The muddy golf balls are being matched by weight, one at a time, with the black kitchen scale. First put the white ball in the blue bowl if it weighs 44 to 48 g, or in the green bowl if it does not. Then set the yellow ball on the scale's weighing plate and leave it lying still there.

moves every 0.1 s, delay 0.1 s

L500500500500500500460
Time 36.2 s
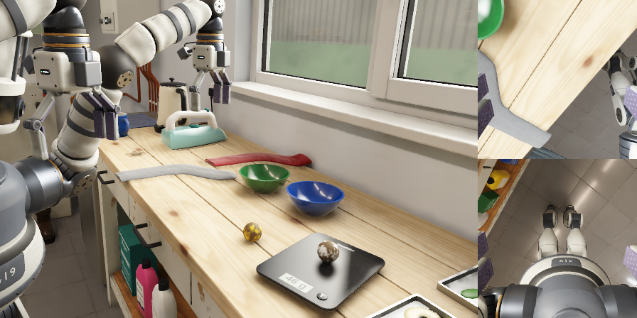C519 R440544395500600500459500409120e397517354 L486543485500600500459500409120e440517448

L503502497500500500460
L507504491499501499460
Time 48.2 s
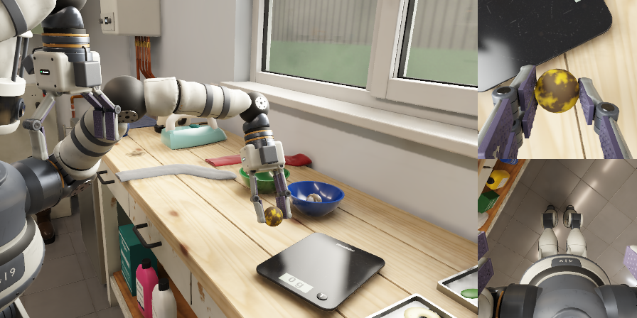C519 R440544395500600500459500409120e397517354 L525588434520589459407504464040e450531433

L545501467499488499500
L543506468499489498500
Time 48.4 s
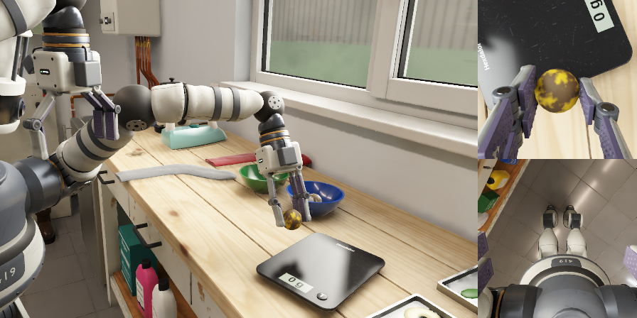C519 R440544395500600500459500409120e397517354 L534587427523589461410504457040e454535433

L537512473499491499500
L530517478498493499500
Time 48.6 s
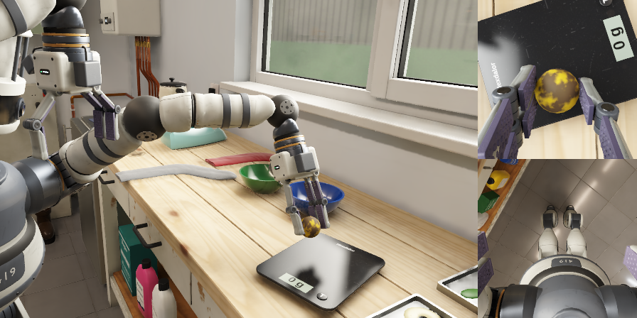C519 R440544395500600500459500409120e397517354 L542588421526589462413504450040e459540434

L519520487
L510520493499498498500
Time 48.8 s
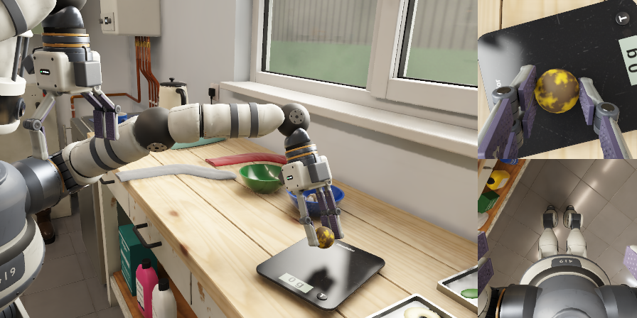C519 R440544395500600500459500409120e397517354 L547592417527589463415504447040e464546436

L504515498
L501510499
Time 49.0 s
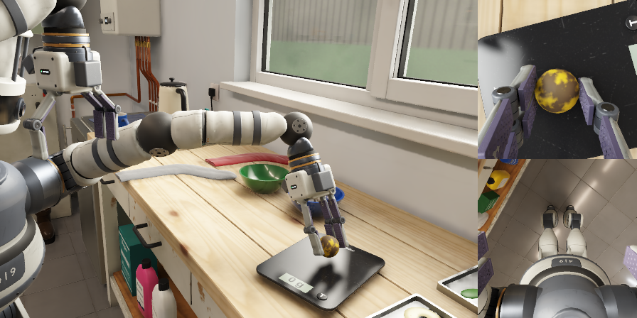C519 R440544395500600500459500409120e397517354 L549596416529588463416505446040e465548436

L500505500
hold
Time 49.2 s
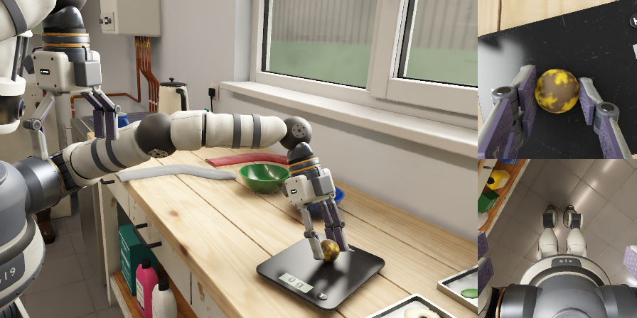C519 R440544395500600500459500409120e397517354 L549597416529588463416505446040e465549435

hold
L500500501500500501517
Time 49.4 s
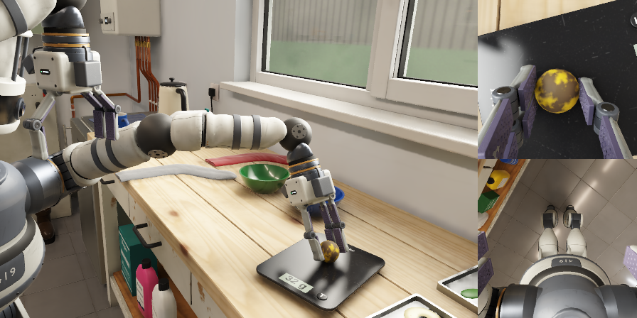C519 R440544395500600500459500409120e397517354 L549598416529588463416505446040e465549435

hold
hold
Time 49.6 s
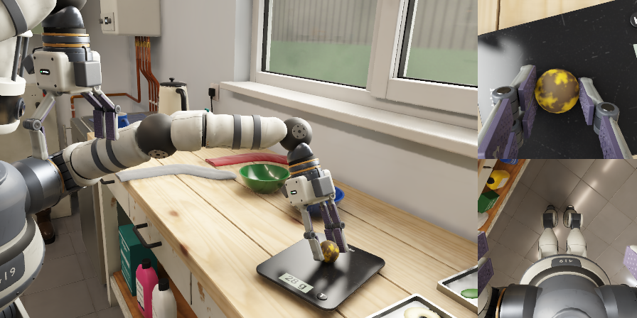C519 R440544395500600500459500409120e397517354 L549598416528588463416504446040e465549435

hold
hold
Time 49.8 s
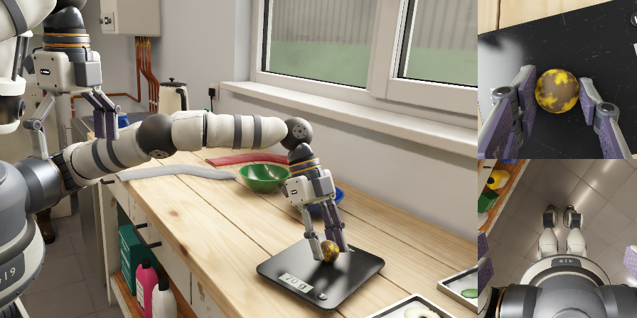C519 R440544395500600500459500409120e397517354 L549598416528588463416504446045e465549436

hold
hold
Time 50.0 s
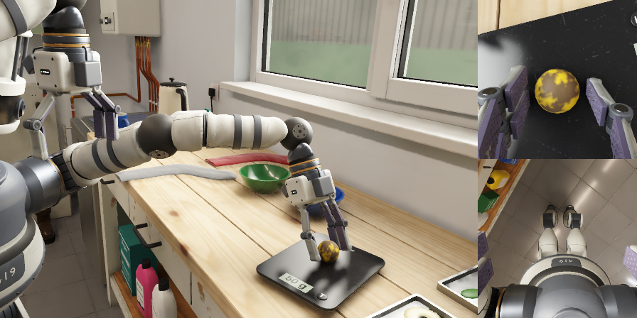C519 R440544395500600500459500409120e397517354 L549598416528588463416504446057e465549436

L499495502e498500498
L497489504500500500540
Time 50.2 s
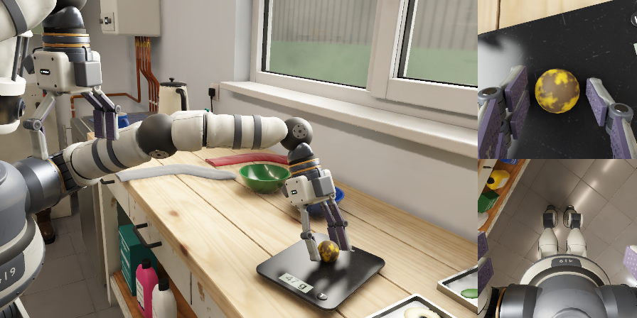C519 R440544395500600500459500409120e397517354 L549598416528588463416504446057e465549436

L493478508500500500540
L490469513500500500540
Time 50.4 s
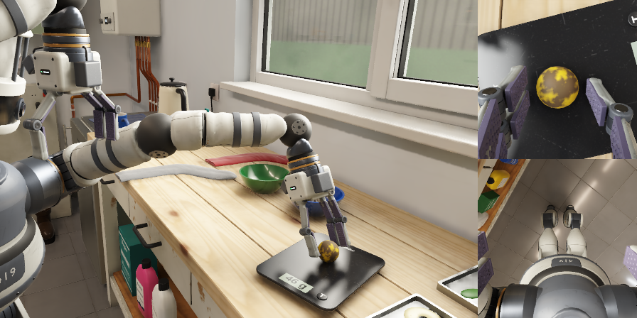C519 R440544395500600500459500409120e397517354 L548595417528588463416504446057e465549435

L487462517500500500540
L487460518500500500540
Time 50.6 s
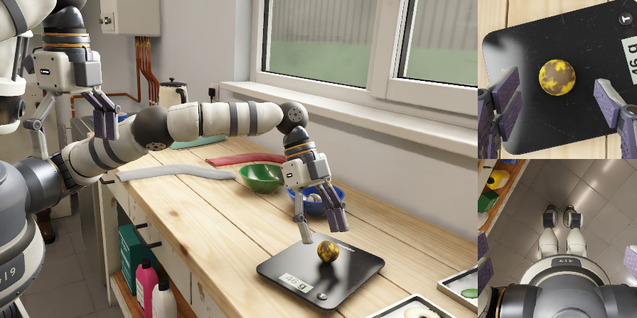C519 R440544395500600500459500409120e397517354 L546588420529588463416505446084e463545436

L488464516500500500525
L490471512
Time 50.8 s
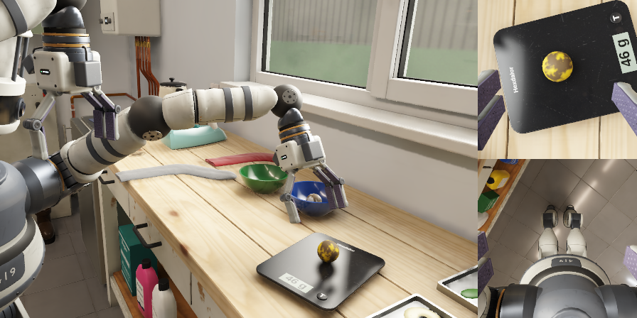C519 R440544395500600500459500409120e397517354 L543580424529588463416505446112e461540437

L493479508
L496486505
